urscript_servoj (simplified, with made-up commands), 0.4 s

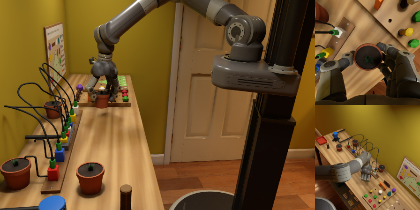R joints 38 63 59 104 120 -65 18, 634 29 93, 13 -7 -99, -54 -84 -1, 60, tips 0 -42 176, 30 33 178, 0 41 179, -30 31 178. Torso joints 830. Camera 190 1060 481, 17 -92 -35, -98 -20 6
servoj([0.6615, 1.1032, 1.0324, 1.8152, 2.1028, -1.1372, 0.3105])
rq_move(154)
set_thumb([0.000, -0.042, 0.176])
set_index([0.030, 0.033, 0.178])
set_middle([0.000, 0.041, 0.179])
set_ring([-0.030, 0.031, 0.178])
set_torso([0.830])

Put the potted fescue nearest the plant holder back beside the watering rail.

servoj([0.6629, 1.1973, 1.1081, 1.7858, 1.9920, -1.1371, -0.0960])
rq_move(179)
set_thumb([0.000, -0.037, 0.175])
set_index([0.030, 0.031, 0.178])
set_middle([0.000, 0.030, 0.177])
set_ring([-0.030, 0.032, 0.178])
